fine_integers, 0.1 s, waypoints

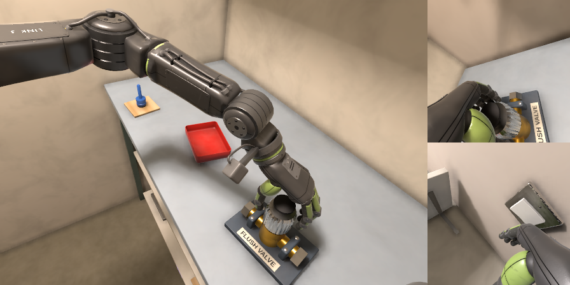R 589 -227 1211, 90 42 -7, 43 -87 25, 96, tips 15 -12 123, 21 106 124, 4 106 125, -13 107 122, -28 104 102. L 552 -24 931, -1 0 -100, -62 79 0, 67, tips 15 -6 124, 21 -88 125, 4 -88 125, -13 -88 121, -27 -88 109. Camera 290 -188 1359, 37 64 -67, 89 -46 6
58946,-22699,121131,-20824,-7435,-20480,9600,1493,-1201,12307,2112,10563,12425,394,10631,12533,-1255,10666,12163,-2814,10435,10223,55202,-2369,93064,10196,-29639,23,6745,1538,-551,12416,2088,-8789,12547,370,-8801,12540,-1256,-8814,12119,-2667,-8795,10911

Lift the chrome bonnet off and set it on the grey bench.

58936,-22713,121100,-20815,-7436,-20491,9600,1492,-1200,12307,2112,10562,12425,393,10631,12533,-1256,10666,12164,-2815,10434,10224,55405,-2274,93051,5707,-30847,122,6770,1543,-570,12418,2090,-8769,12548,447,-8805,12537,-1254,-8832,12119,-2664,-8836,10891
